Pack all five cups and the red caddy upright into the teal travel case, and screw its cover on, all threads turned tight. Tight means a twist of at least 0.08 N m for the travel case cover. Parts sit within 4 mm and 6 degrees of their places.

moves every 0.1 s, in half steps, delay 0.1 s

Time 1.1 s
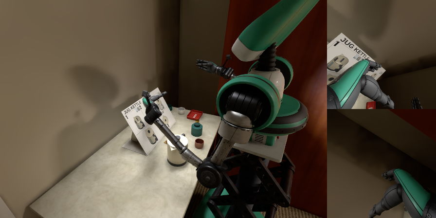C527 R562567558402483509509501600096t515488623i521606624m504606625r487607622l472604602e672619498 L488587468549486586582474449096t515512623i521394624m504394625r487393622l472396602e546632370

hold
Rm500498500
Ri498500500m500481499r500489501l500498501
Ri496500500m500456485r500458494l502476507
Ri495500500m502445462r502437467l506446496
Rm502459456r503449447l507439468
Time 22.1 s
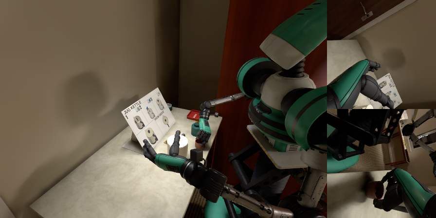C527 R554662457457589487528500404032t515514624i515577625m506544568r490540561l479540555e642605512 L498587368485486598596474511096t515512623i521394624m504394625r487393622l472396602e603632326

R490452507500510500500
R462436530500522500500t501515498m500500497r500501497l500500498
R437428553500534500500
R428424570500540500500m500500497r500501498l500501498
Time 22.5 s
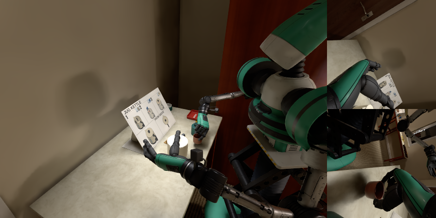C527 R547651463455589494514500401032t515514624i515577625m506544566r490541558l479540553e641604513 L498587368485486598596474511096t515512623i521394624m504394625r487393622l472396602e603632326

R436424577500542500500
R448422583500542500500
R459420588500542502500i501485498m500501499r499501499l500501499
R469422595502540502500
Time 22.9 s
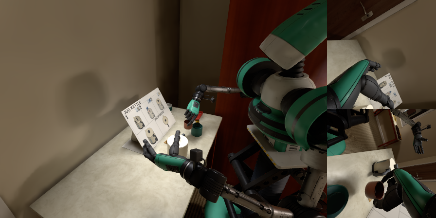C527 R535633483456589508481499402032t515514624i515577625m506544563r490542557l478541551e638604515 L498587368485486598596474511096t515512623i521394624m504394625r487393622l472396602e603632326

R479426599502540500500
R489430602500538500500t501516498r500501499
R498432606500538500500
R506436608502538500500
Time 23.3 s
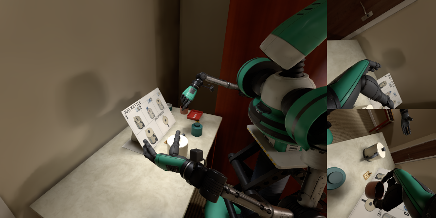C527 R533620502459589518458499409032t515514624i514578625m506545563r490542556l478542551e638603515 L498587368485486598596474511096t515512623i521394624m504394625r487393622l472396602e603632326

R511442605502536500500
R510460581502530500500
R505476550500524500500
R503490522502514498500
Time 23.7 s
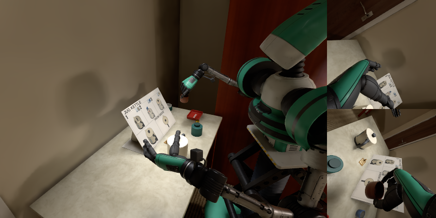C527 R535611520464589527438499421032t515514624i514578625m506545563r490543556l478542551e638603515 L498587368485486598596474511096t515512623i521394624m504394625r487393622l472396602e603632326

hold
hold
hold
hold
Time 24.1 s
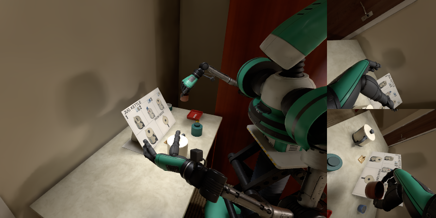C527 R535611520465589529437501422032t515514624i514578625m506545563r490543556l478542551e638602516 L498587368485486598596474511096t515512623i521394624m504394625r487393622l472396602e603632326

R500500500 L500500500
R500508500 L500508500
R500520500e494528494 L500520500e503516490
R500532500e487552489 L500534500e501532484
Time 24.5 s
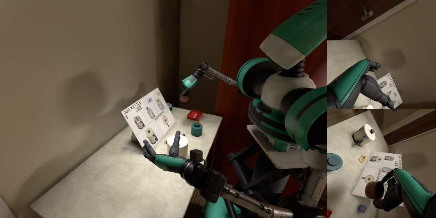C527 R535613520465589529438501422032t515514624i514578625m506545563r490543556l478542551e638604515 L498589368485486598596474511096t515512623i521394624m504394625r487393622l472396602e603633326

R498544498e485566489 L498546500500500498500e499544482
R498550498e487564487 L496550500e501546486
R498558500500500498500e491564485 L498558500e505546490
R500550500e491558489 L500550500e502546492
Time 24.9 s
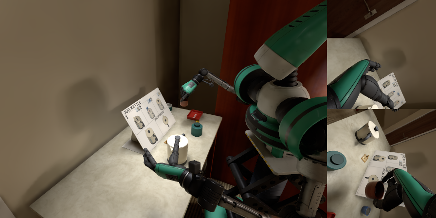C527 R535624520466589529438501422032t515514624i514578625m506545563r490543556l478542551e636617512 L497601368485487598596473511096t515512623i521394624m504394625r487393622l472396602e604642323

R500540500e490552493 L502542500e498544492
R502540500e492552492 L500540500e497544490
R500544500e492554492 L500544500e499544490
R500542500e490552493 L500540500e496546492
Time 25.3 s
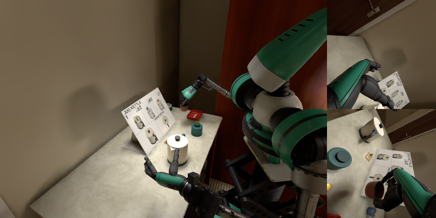C527 R535633520466589529438501422032t515514624i514578625m506545563r490543556l478542551e634629510 L497610368485487598596473511096t515512623i521394624m504394625r487393622l472396602e604652321

R500540500e490552493 L500540500500500498500e496546492
R500540500e490552493 L500542500e497546490
R500542500e490554493 L500542498e497546490
R500542500e490556491 L500542498e497548490
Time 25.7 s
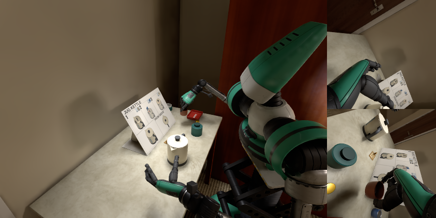C527 R535643520466589529438501422032t515514624i514578625m506545563r490543556l478542551e632640509 L497620368485487598595472511096t515512623i521394624m504394625r487393622l472396602e603661319

R500542500e490556491 L500540500e497548490
R500542498498500500500e488556491 L502540500e497548490
R502540500e488556493 L502540500500500502500e497546488
R502536500e486556493 L502534500e495546486
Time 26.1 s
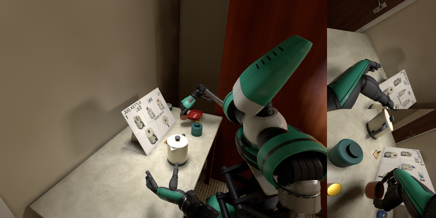C527 R535651520466590528438501422032t515514624i514578625m506545563r490543556l478542551e630651507 L497627368485487598596473511096t515512623i521394624m504394625r487393622l472396602e603671317

R502526500e482554497 L502524500e489544481
R500512498500500502500e484538499 L502512500e491530483
R500500500t500516498e492518500 L502502500500500502500e497510488
hold
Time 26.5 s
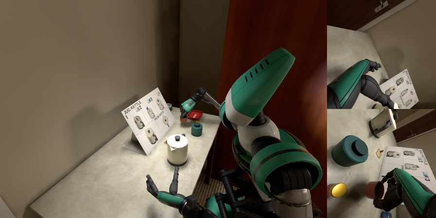C527 R534654520465589528438500422032t515514624i514578625m506545563r490543556l478542551e627659507 L497630368485487598596474511096t515512623i521394624m504394625r487393622l472396602e601677313

hold
hold
hold
R497492524500506500500 L500502500
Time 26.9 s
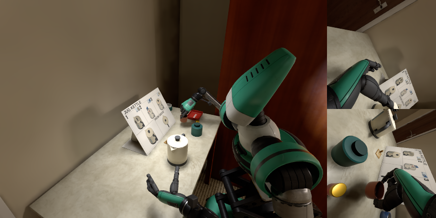C527 R535654520465589528438500422032t514514624i514578625m506545563r490543556l478542551e627659507 L498630368485487598596474511096t515512623i521394624m504394625r487393622l472396602e601677313

R491480550500512500500
R486470577500516500500
R479464597500520500500
R472464607502522500500
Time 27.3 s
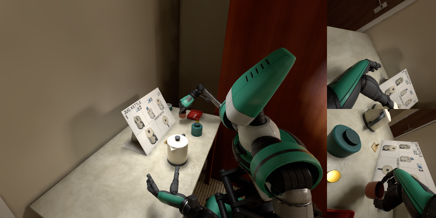C527 R531648537469589532428500430032t514514624i514578625m506545563r490543556l478542551e622654513 L498630368485487598596474511096t515512623i521394624m504394625r487393622l472396602e601677313

R466470608502524500500
R458480606502524500500
R452488606502526500500
R447496603502526500500
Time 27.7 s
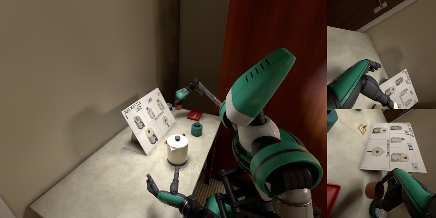C527 R524644557474590536419500442032t514514624i514578625m506545563r490543556l478542551e614645522 L498630368485487598596474511096t515512623i521394624m504394625r487393622l472396602e601677313

R441504601502526500500
R435514597502524502500
R437520591502524502500
R452520570504520502500e471448519
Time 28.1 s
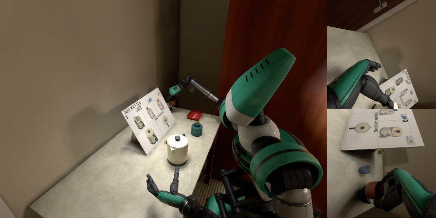C527 R512647577481590539410500457032t514514624i514578625m506545563r490543556l478542551e605633528 L498630368485487598596474511096t515512623i521394624m504394625r487393622l472396602e601677313

R470514544504516502500
R485508519
hold
hold
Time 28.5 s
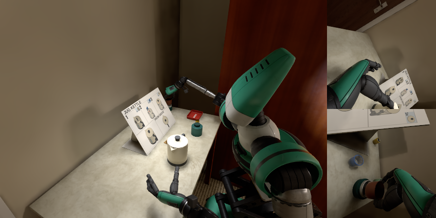C527 R508648583483589542407500463032t514514624i514578625m506545563r490543556l478542551e602628529 L498630368485487598596474511096t515512623i521394624m504394625r487393622l472396602e601677313

hold
hold
hold
hold
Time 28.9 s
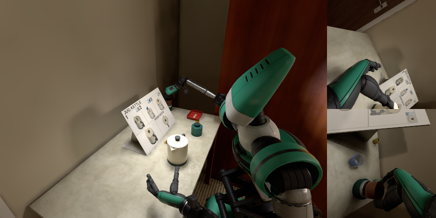C527 R508648583483589542407500463032t514514624i514578625m506545563r490543556l478542551e603628529 L498630368485487598596474511096t515512623i521394624m504394625r487393622l472396602e601677313

R498502500
R496506500
R494508500
R496510500
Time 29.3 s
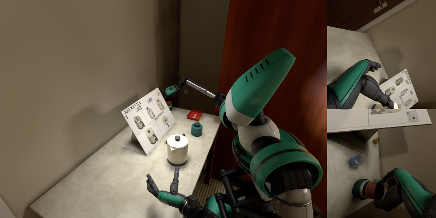C527 R507650583483589542407500463032t514514624i514578625m506545563r490543556l478542551e602628529 L498630368485487598596474511096t515512623i521394624m504394625r487393622l472396602e601677313

R496510500
R498510500
R498510500
R500512500
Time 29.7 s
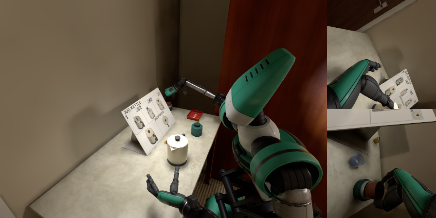C527 R506652583483589542407500463032t514514624i514578625m506545563r490543556l478542551e602628529 L498630368485487598596474511096t515512623i521394624m504394625r487393622l472396602e601677313

R500512500
R500510500
R500510500
R500510500
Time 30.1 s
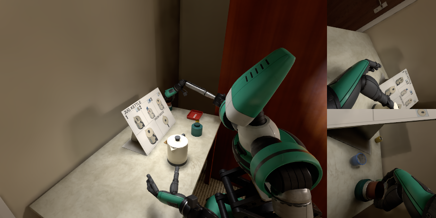C527 R506655583483589542407500463032t514514624i514578625m506545563r490543556l478542551e602629529 L498630368485487598596474511096t515512623i521394624m504394625r487393622l472396602e601677313

R502512500
R502512498
R500512498
R500510500
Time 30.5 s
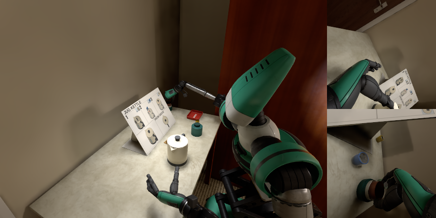C527 R506657583483589542407500463032t514514624i514578625m506545563r490543556l478542551e603630529 L498630368485487598596474511096t515512623i521394624m504394625r487393622l472396602e601677313

R500510500
R500512500
R500510500
R500506500
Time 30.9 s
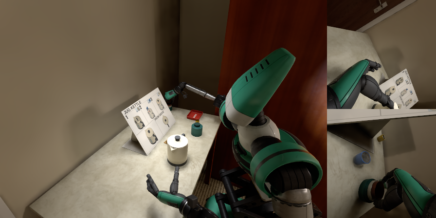C527 R506660583483589542407500463032t514514624i514578625m506545563r490543556l478542551e603631528 L498630368485487598596474511096t515512623i521394624m504394625r487393622l472396602e601677313

hold
hold
R500502500t502513499i502487498
R500504500t501505500i501494500
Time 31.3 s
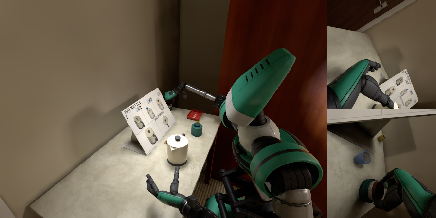C527 R506660583483589542407500463032t514514624i515578625m506545563r490543556l478542551e603631528 L498630368485487598596474511096t515512623i521394624m504394625r487393622l472396602e601677313

R500502500t500499500i500501500
R502496500t500499500
R502472502t500499500i500502500
R500448502498504498500t500498500i500502500 L500498500
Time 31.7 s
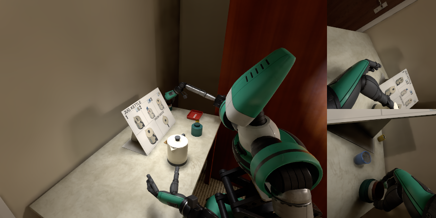C527 R506658583483589542407500463035t513512624i514580626m506545563r490543556l478542551e603631528 L498631368485487598596474511096t515512623i521394624m504394625r487393622l472396602e601677313

R496438502488524497500t500496500i500505500m500500501r500500501l500500501
R494448500478546495500t501493500i500508500m500499505r500500503l500499504
R490458501472558495500t501495500m500498507r500499504l500499503
R488464501472560497500t501497500m500499507r500498507l501498505
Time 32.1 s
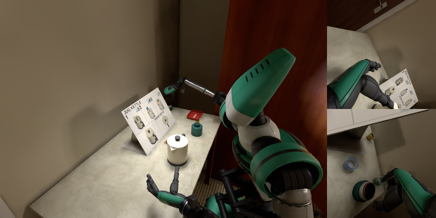C527 R505647583498595530400500494044t514506624i514588626m506543569r490542559l478541554e600622530 L498630368485487598596474511096t515512623i521394624m504394625r487393622l472396602e601677313

R486468503472560501500t501499500m500500506r500499504l500500503
R484470503472560505500r500501503l500500503
R482476503474560507500r500500502l500500502
R478480503476560509500m500500501r500500502
